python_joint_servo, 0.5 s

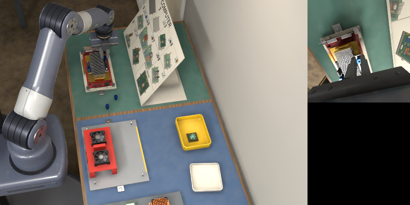R joints -53 50 71 0 60 -36, 380 426 878, 0 0 -100, 100 -1 0, 13. Torso joints 484. Base. Camera 236 -845 2269, 17 57 -80, 98 -21 6
arm.servo_j([-0.926, 0.866, 1.236, 0.001, 1.043, -0.634])
arm.gripper.move(0.013)
torso.move(0.484)
base.move(0.000, 0.000, 0.000)

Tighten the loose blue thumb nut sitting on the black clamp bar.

arm.servo_j([-0.926, 0.867, 1.234, -0.004, 1.043, -0.311])
arm.gripper.move(0.000)
